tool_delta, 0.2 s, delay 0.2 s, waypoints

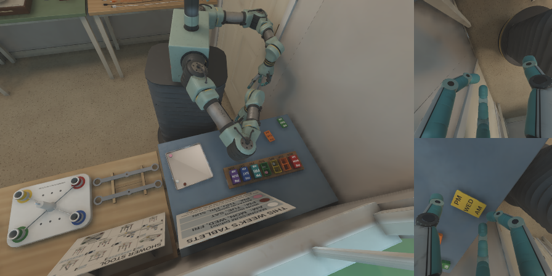R 273 911 576, 0 100 0, -29 0 96, 62, tips 0 -85 146, 14 8 147, -14 7 147. L 399 860 860, 0 100 0, -88 0 -47, 61, tips 0 85 146, 13 -8 146, -14 -7 146. Base. Camera 959, 7 88 47, 100 -7 0

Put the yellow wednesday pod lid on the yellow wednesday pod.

R500500508500500500501i500500499m500500500 L500500500499501500500t500500500i500500500m500500500 B500500501
